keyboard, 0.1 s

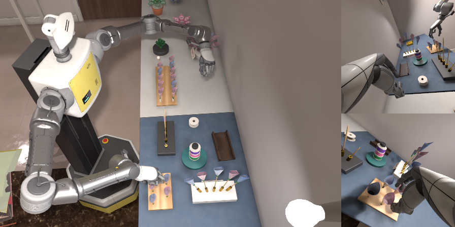R -127 1250 561, 0 100 0, 100 0 6, 47, tips 13 19 134, 25 83 136, 6 82 135, -10 43 71. L 152 1153 1149, -13 94 -31, -40 24 89, 4, tips 17 -36 122, 18 -65 124, 7 -47 80, -11 -44 71. Base. Camera 1397, -2 79 61, 100 3 0

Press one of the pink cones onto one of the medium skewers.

-
